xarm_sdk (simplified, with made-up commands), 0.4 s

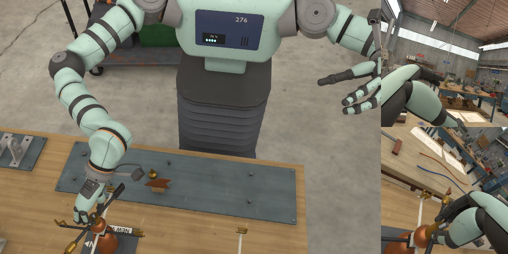R 632 -254 204, 8 -2 -100, 86 -50 8, 13, tips 12 26 104, 20 50 106, 4 52 105. L 505 196 565, 34 -89 -29, -88 -20 -42, 81, tips 13 10 103, 18 -89 104, 3 -89 105. Base. Camera 943 23 997, -61 -9 -79, -15 99 0
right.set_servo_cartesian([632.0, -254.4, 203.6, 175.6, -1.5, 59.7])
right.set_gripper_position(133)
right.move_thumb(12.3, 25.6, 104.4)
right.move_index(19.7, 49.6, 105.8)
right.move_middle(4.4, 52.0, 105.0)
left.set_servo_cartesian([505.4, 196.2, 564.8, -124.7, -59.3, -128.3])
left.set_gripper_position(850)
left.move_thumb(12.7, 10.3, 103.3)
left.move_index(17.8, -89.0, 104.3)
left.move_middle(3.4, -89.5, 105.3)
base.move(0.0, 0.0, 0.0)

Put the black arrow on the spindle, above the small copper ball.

right.set_servo_cartesian([632.5, -253.9, 204.2, 175.7, -1.4, 60.7])
right.set_gripper_position(159)
right.move_thumb(12.3, 24.6, 104.4)
right.move_index(19.8, 51.5, 105.9)
right.move_middle(4.4, 53.8, 105.2)
left.set_servo_cartesian([505.7, 196.2, 564.7, -124.8, -59.3, -128.1])
